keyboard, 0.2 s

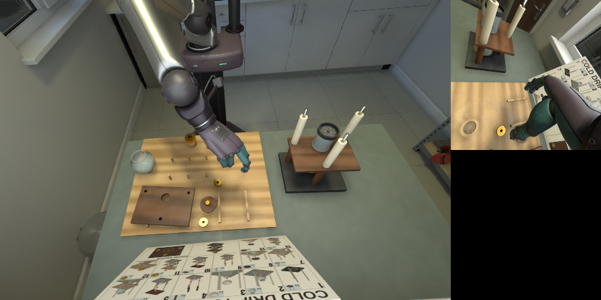R -14 485 315, -1 100 1, 82 1 -57, 88, tips 15 -5 124, 23 98 126, 6 99 125, -10 40 66, -22 39 60. Base. Camera 662, -4 82 58, 100 5 0

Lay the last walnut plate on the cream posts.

> a40 f23 s15 q6 x1
